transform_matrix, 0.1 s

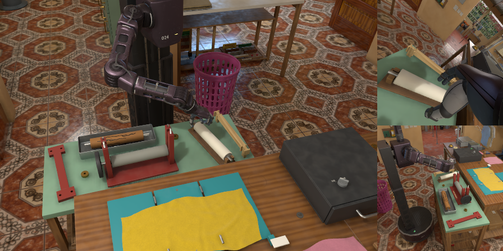R 498 -96 140, -1 0 -100, 31 95 0, 60, tips 13 3 104, 20 76 105, 5 76 105, -8 34 56, -18 33 50. Base. Camera 1332 -777 1080, -60 45 -66, 58 81 2
matrix: -0.950 0.313 -0.008 0.498 0.313 0.950 0.004 -0.096 0.009 0.001 -1.000 0.140; gripper: 0.060; thumb: 0.013 0.003 0.104; index: 0.020 0.076 0.105; middle: 0.005 0.076 0.105; ring: -0.008 0.034 0.056; little: -0.018 0.033 0.050
base: 0.000 0.000 0.000

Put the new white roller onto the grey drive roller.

matrix: -0.988 0.152 -0.001 0.521 0.152 0.988 -0.001 -0.066 0.001 -0.002 -1.000 0.108; gripper: 0.061; ring: -0.008 0.034 0.057; little: -0.018 0.033 0.049
